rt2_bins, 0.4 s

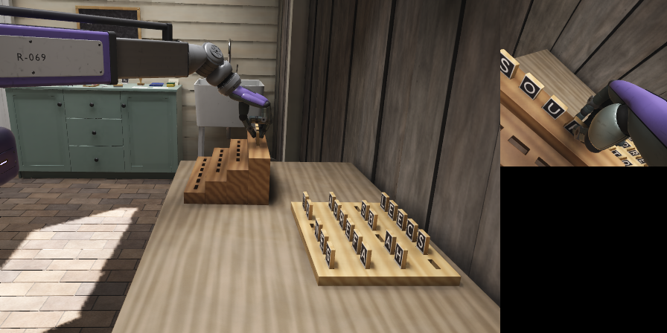R 595 536 153, 12 0 -99, 99 8 12, 4, tips 16 39 122, 22 59 122, 4 56 124, -9 31 78, -18 32 70. Base. Camera 526 -543 382, 5 96 -29, 100 -4 3

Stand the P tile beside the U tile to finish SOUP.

0 128 128 128 128 128 128 215 126 114 131 128 133 129 128 136 130 128 128 128 128 128 128 128 128 128
